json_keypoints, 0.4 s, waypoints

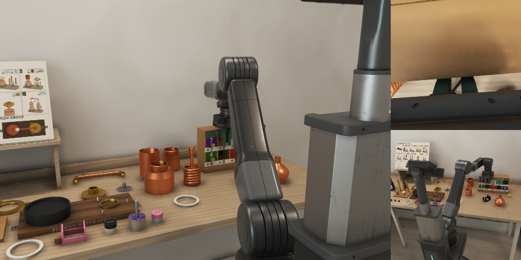R 682 -234 129, 9 0 -100, 0 -100 0, 13. Base. Camera -522 434 506, 89 -39 -23, -40 -92 0
{"arm": {"points": [671.6, -233.9, 248.6, 681.8, -217.7, 129.0, 681.8, -250.4, 129.1]}, "base": [0.0, 0.0, 0.000]}

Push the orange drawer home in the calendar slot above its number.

{"arm": {"points": [678.5, -234.1, 248.5, 689.6, -212.1, 129.1, 689.6, -255.8, 129.0]}}
